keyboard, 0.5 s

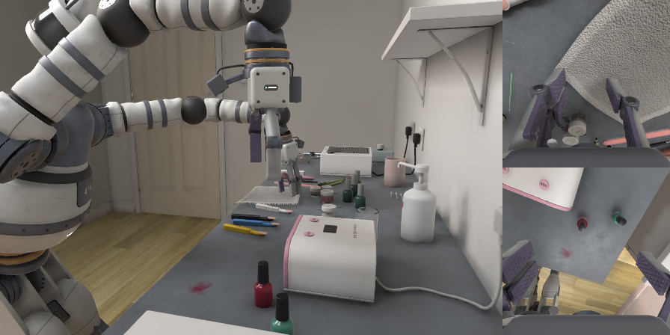R 23 117 539, 0 100 0, 7 0 -100, 120. L 111 302 1117, 13 99 5, -63 4 77, 52. Camera 1096, 0 21 98, 100 2 0

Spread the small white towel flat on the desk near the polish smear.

L> d2 f6 w3 x1
